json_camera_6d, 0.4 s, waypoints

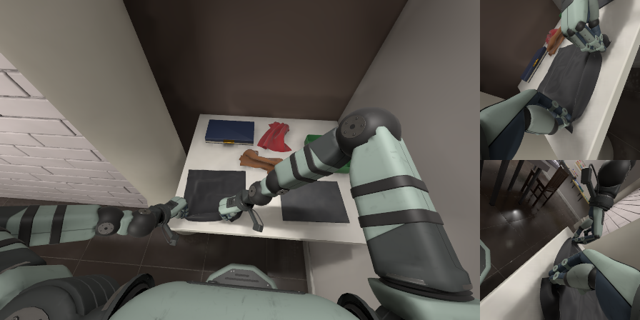R -40 202 660, -1 58 81, -100 -5 3, 0, tips 15 39 105, 22 46 107, 5 38 104, -8 36 47. L -203 196 663, 0 58 82, -40 75 -53, 0, tips 12 -37 104, 20 -40 105, 5 -40 105, -8 -36 47. Base. Head 5 54. Camera 670, 0 -58 -81
{"right": {"position": [-0.040, 0.202, 0.660], "rotation": [-0.058, 0.811, -0.582, -0.998, -0.051, 0.029], "gripper": 0.000, "thumb": [0.015, 0.039, 0.105], "index": [0.022, 0.046, 0.107], "middle": [0.005, 0.038, 0.104], "ring": [-0.008, 0.036, 0.047]}, "left": {"position": [-0.203, 0.196, 0.663], "rotation": [0.917, 0.323, -0.235, -0.400, 0.748, -0.529], "gripper": 0.000, "thumb": [0.012, -0.037, 0.104], "index": [0.020, -0.040, 0.105], "middle": [0.005, -0.040, 0.105], "ring": [-0.008, -0.036, 0.047]}, "base": [0.000, 0.000, 0.000], "head": [0.080, 0.949]}

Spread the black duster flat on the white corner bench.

{"right": {"position": [-0.039, 0.203, 0.661], "rotation": [-0.058, 0.811, -0.582, -0.998, -0.050, 0.030], "gripper": 0.047, "thumb": [0.013, 0.008, 0.104], "index": [0.019, 0.069, 0.105], "middle": [0.006, 0.070, 0.105], "ring": [-0.008, 0.033, 0.055]}, "left": {"position": [-0.204, 0.196, 0.664], "rotation": [0.917, 0.323, -0.235, -0.399, 0.748, -0.530], "gripper": 0.031, "thumb": [0.013, -0.017, 0.104], "index": [0.020, -0.061, 0.105], "middle": [0.006, -0.061, 0.105], "ring": [-0.008, -0.034, 0.055]}, "base": [0.000, 0.000, 0.000], "head": [0.080, 0.949]}
